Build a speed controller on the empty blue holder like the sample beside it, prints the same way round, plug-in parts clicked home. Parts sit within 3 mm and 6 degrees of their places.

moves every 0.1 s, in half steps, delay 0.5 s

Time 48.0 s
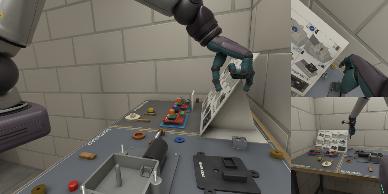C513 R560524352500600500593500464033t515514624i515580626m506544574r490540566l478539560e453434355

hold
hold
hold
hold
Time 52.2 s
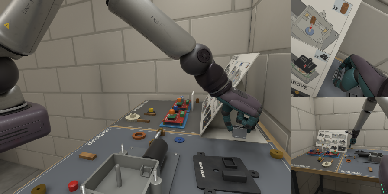C513 R564552350510597524592500460016t515524624i515566625m507544565r490541557l479540552e465446346

R357494535
R365498552
R397500579502498501500
R432500603
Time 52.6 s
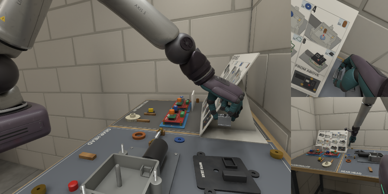C513 R555545355510597524592500460017t515524624i515566625m507545563r490542556l478541551e455436352

R476500624
R508500635499498502500
R531500642
R540500640500496500500e502540584
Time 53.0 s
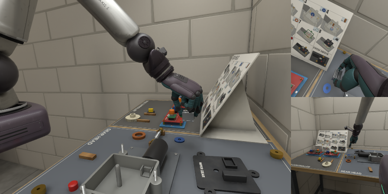C513 R528542363511597524592499461017t515524624i515566625m507545563r490542556l478542551e439426362

R537508629e506542574
R529518612e508544567
R516534577
R506550539
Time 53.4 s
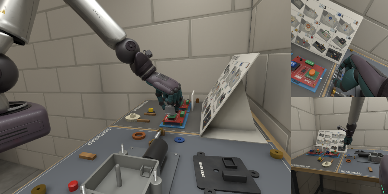C513 R521542383510596524592500462017t515524624i515566625m507545563r490542556l478542551e431427380

R499542510
R498524499
hold
hold
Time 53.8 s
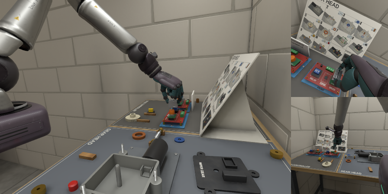C513 R527544407509597524593500463017t515524624i515566625m507545563r490542556l478542551e432434394

hold
hold
hold
R501500496
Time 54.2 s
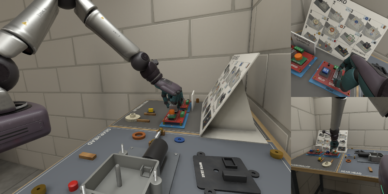C513 R528551412510597524593500463017t515524624i515566625m507545563r490542556l478542551e434440400

hold
Rt500515497r500501500
R501498498
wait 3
R498500499
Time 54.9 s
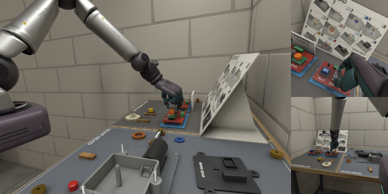C513 R528551412510596524593500463017t515524624i515566625m507545563r490542556l478542551e434440401

R500502500502502501500
R500506500
R500510500
R498512499
R498512499
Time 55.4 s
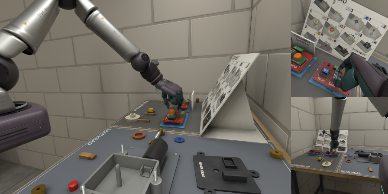C513 R528551412510596524593500464017t514524624i515566625m507545563r490543556l478542551e434440400

R499512498
R499512498
R499512498
R499512498
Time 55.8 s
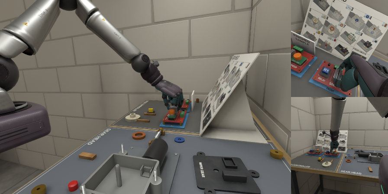C513 R528553412509596525593501463017t514524624i515566625m507545563r490543556l478542551e435440401

R499498498
hold
hold
hold
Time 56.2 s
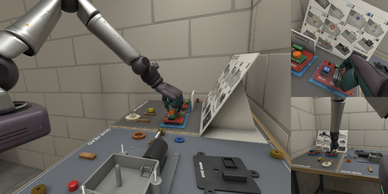C513 R528555412510596525593500463017t514524624i515566625m507545563r490543556l478542551e436442402

hold
hold
R499500498t502524493i504477492l500500501
R499506498
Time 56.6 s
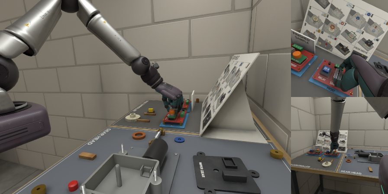C513 R528555412510596525593501463017t514524624i515566625m507545563r490543556l478542551e436442402

R501510498i504478492
R498514499t503526492i504476491l501500500
R498518499t504531489i505471488
R498522499t504536486i506468485
R498526499t505540483i507464482
R498530499t505543480i508460478
R498534499t506547476i509457474
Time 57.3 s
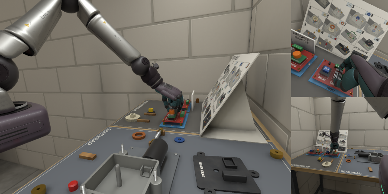C513 R528555412510596525593500463016t514524624i515565625m507545563r490543556l478542551e436442402

R498538499
R498540499
R498544499i508457476
R498546499
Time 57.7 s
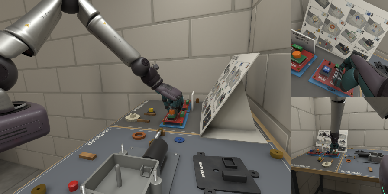C513 R529556412510596526593500463015t515524624i515564624m507545563r490543556l478542551e436443403

R504502501499500502500
R502502501
hold
hold
